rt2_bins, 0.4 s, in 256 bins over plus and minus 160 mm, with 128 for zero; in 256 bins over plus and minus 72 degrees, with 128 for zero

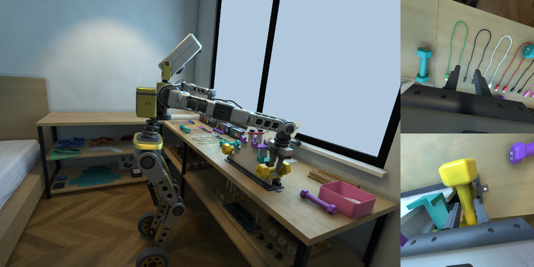R 519 -477 98, -2 12 -99, 16 -98 -12, 32. L 421 271 180, 0 0 -100, -20 98 0, 32. Base. Camera -77 -1226 471, 27 93 -25, 96 -26 8

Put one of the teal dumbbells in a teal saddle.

0 129 127 180 128 128 128 182 128 128 128 128 128 128 180 128 128 128
